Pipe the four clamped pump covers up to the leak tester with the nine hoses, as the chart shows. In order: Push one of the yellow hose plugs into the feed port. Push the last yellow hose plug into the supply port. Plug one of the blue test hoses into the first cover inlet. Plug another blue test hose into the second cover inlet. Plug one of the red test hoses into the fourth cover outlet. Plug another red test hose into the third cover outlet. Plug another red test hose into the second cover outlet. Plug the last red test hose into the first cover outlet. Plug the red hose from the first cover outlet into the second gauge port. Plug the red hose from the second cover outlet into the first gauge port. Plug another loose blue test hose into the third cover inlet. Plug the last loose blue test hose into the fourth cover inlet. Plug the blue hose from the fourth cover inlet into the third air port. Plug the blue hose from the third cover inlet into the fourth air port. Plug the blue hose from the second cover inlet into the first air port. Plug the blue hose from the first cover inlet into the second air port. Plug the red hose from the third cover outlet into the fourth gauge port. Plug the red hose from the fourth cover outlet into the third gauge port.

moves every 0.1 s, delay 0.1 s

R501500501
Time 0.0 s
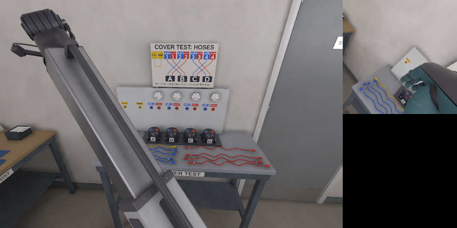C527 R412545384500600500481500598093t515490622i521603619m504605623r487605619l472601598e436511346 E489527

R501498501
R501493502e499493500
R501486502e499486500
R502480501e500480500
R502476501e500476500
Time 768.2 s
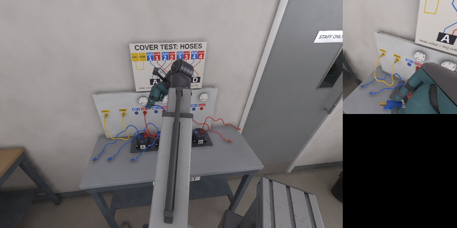C535 R474591403451580466468520593000t512536622i517557621m507532570r493529563l483529568e507561374 E436535

R534503500
R534504500
R533506500
R531509501
R528513501499500500500
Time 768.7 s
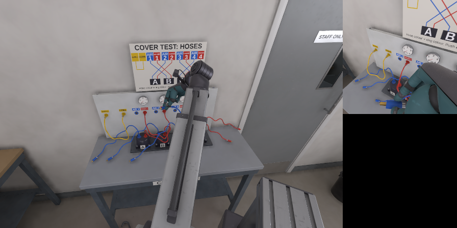C535 R491593403451580466469520593000t512536622i517557621m507532570r493529563l483529568e523562374 E436535

R524516501
R522519501
R519522501
R511525500
R501528500
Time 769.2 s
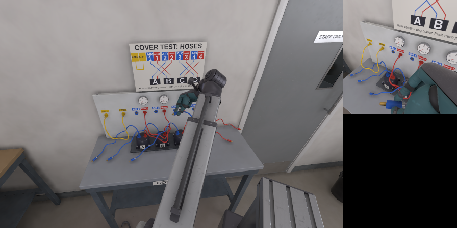C535 R506602404451580465468521593000t512536622i517557621m507532570r493529563l483529568e534570375 E436535

R491528500501501499500
R485526499
R482525498
R481525499
R481525500
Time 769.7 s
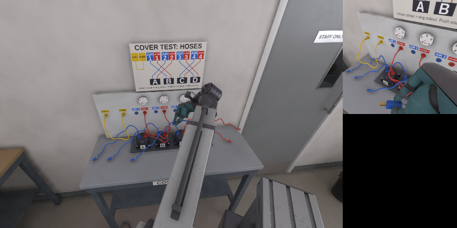C535 R503617403451580466469520593000t512536622i517557621m507532570r493529563l483529568e531582373 E436535

R481524499500501500500
R483522499
R485519499
R491511500
hold
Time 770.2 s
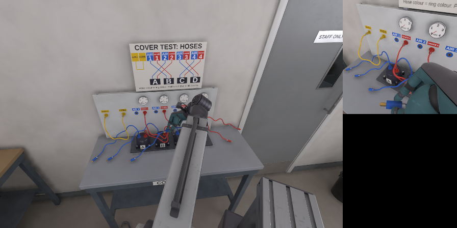C535 R495628403450580466470521593000t512536622i517557621m507532570r493529563l483529568e523593372 E436535

hold
hold
hold
hold
hold
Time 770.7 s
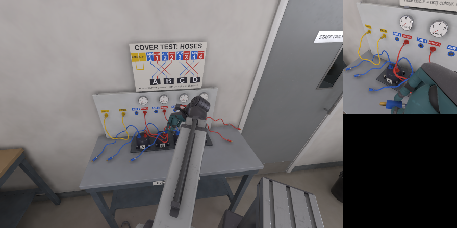C535 R494630403450580466470520593000t512536622i517557621m507532570r493529563l483529568e523593371 E436535

hold
hold
hold
hold
hold
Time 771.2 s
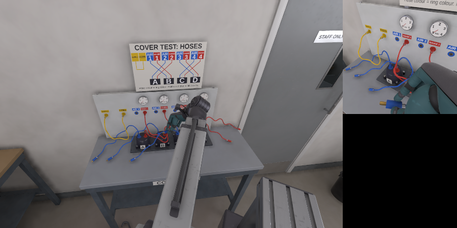C535 R494630403450580466470520593000t512536622i517557621m507532570r493529563l483529568e523593371 E436535

hold
hold
hold
hold
hold
